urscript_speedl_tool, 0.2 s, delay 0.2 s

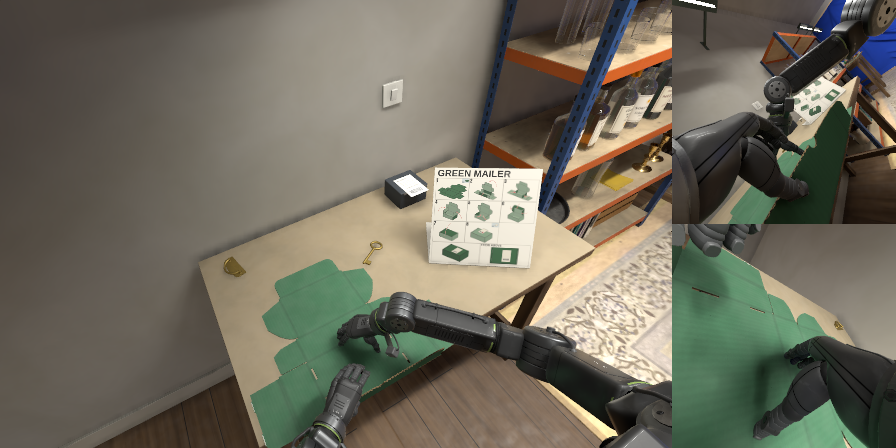R -6 879 469, -3 100 1, -97 -3 25, 81, tips 13 -10 103, 18 89 104, 3 90 105, -11 90 102, -24 88 86. L -6 805 330, 29 77 57, -34 64 -69, 55, tips 14 -4 105, 18 -72 105, 3 -72 105, -10 -73 102, -24 -74 92. Base. Camera 1672, -5 68 73, 100 8 0

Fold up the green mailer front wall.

speedl(in_tool([-0.003, 0.000, 0.001, 0.00, 0.00, 0.00]), a=5) # right
rq_move(0) # right
set_thumb([0.000, 0.000, 0.000]) # right
set_index([0.000, 0.000, 0.000]) # right
set_middle([0.000, 0.000, 0.000]) # right
set_ring([0.000, 0.000, 0.000]) # right
set_little([0.000, 0.000, 0.000]) # right
speedl(in_tool([-0.072, -0.010, 0.088, -0.30, 0.00, 0.00]), a=5) # left
rq_move(139) # left
set_thumb([-0.003, -0.005, 0.000]) # left
set_index([0.000, 0.000, 0.000]) # left
set_middle([0.000, 0.000, 0.000]) # left
set_ring([0.000, 0.000, 0.000]) # left
set_little([0.000, 0.000, 0.000]) # left
set_base([0.000, 0.000, 0.00])
